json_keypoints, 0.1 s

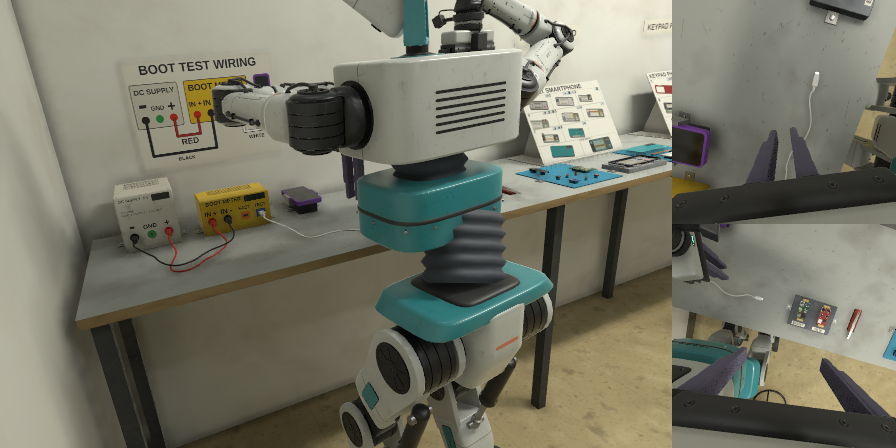R 185 -255 299, 0 1 -100, 0 -100 -1, 128. L 365 -31 82, 0 0 -100, -97 -25 0, 22. Base. Camera -615 603 424, 81 -47 -34, -52 -85 -8
{"right": {"points": [184.9, -256.2, 418.9, 185.5, -181.3, 299.4, 185.4, -329.3, 298.3]}, "left": {"points": [364.9, -31.3, 201.9, 344.7, -36.6, 81.9, 385.1, -26.1, 81.9]}, "base": [0.0, 0.0, 0.000]}

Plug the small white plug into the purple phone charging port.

{"right": {"points": [185.5, -256.5, 418.5, 185.5, -182.5, 298.5, 185.5, -330.5, 298.5]}, "left": {"points": [334.5, -79.8, 193.2, 314.4, -82.7, 73.1, 355.9, -78.7, 73.3]}}
